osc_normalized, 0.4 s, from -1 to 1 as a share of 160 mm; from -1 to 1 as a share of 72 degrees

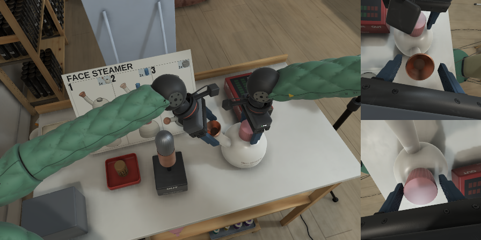R 639 32 134, 0 0 -100, 98 20 0, 74. L 610 152 189, -2 -58 -82, -100 3 0, 76. Base. Camera 204 240 824, 58 1 -82, -3 -100 -3

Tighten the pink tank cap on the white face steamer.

[-0.003, 0.000, 0.400, 0.000, 0.000, 0.000, -0.34, -0.001, 0.170, 0.248, 0.000, 0.000, 0.000, -0.39, -0.001, 0.001, 0.001]
